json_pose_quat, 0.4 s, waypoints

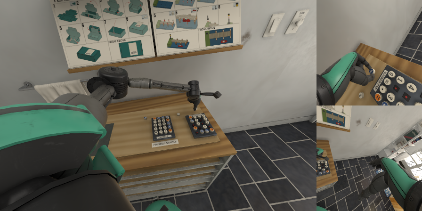R 482 -73 1280, 0 0 -100, 100 0 0, 96, tips 15 -12 123, 21 106 124, 4 106 125, -13 107 122, -28 104 102. L 624 264 815, 1 0 -100, -93 -36 0, 6, tips 15 -32 124, 16 -62 125, 7 -44 66, -10 -42 58, -21 -41 53. Base. Head 43 34. Camera 130 60 1283, 51 56 -65, 67 -73 -10
{"right": {"position": [0.482, -0.073, 1.280], "rotation": [0.000, -0.707, -0.707, 0.000], "gripper": 0.096, "thumb": [0.015, -0.012, 0.123], "index": [0.021, 0.106, 0.124], "middle": [0.004, 0.106, 0.125], "ring": [-0.013, 0.107, 0.122], "little": [-0.028, 0.104, 0.102]}, "left": {"position": [0.624, 0.264, 0.815], "rotation": [0.000, -0.823, 0.568, -0.004], "gripper": 0.006, "thumb": [0.015, -0.032, 0.124], "index": [0.016, -0.062, 0.125], "middle": [0.007, -0.044, 0.066], "ring": [-0.010, -0.042, 0.058], "little": [-0.021, -0.041, 0.053]}, "base": [0.000, 0.000, 0.000], "head": [0.750, 0.601]}

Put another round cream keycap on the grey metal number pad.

{"right": {"position": [0.482, -0.072, 1.281], "rotation": [0.000, -0.707, -0.707, -0.001]}, "left": {"position": [0.528, 0.219, 0.819], "rotation": [-0.003, -0.736, 0.677, 0.000], "gripper": 0.000, "thumb": [0.015, -0.040, 0.122], "index": [0.017, -0.055, 0.123], "middle": [0.007, -0.045, 0.065], "ring": [-0.010, -0.043, 0.057], "little": [-0.021, -0.041, 0.052]}}
